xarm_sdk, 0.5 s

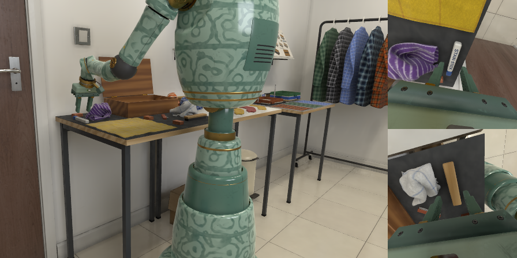R 312 -203 899, 0 1 -100, -100 -2 0, 52. L 575 272 860, 34 0 -94, 2 100 1, 40. Base. Camera -699 949 1094, 65 -73 -22, -74 -67 4
right.set_servo_cartesian([311.6, -202.6, 899.3, -179.8, 0.4, -89.0])
right.set_gripper_position(401)
left.set_servo_cartesian([574.9, 271.9, 859.6, 179.3, 19.7, 178.4])
left.set_gripper_position(309)
base.move(0.0, 0.0, 0.0)

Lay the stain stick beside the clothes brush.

right.set_servo_cartesian([311.1, -202.1, 876.7, -179.8, 0.5, -88.9])
left.set_servo_cartesian([580.3, 271.7, 847.1, 179.3, 19.7, 178.4])
